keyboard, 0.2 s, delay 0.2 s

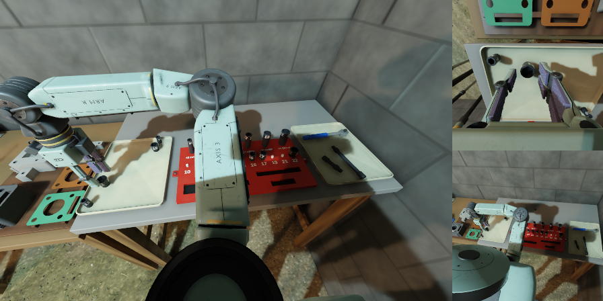R -388 403 280, 0 100 0, -13 0 99, 42. Base. Camera 460, 0 73 69, 100 0 0

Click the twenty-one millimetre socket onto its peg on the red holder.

> f5
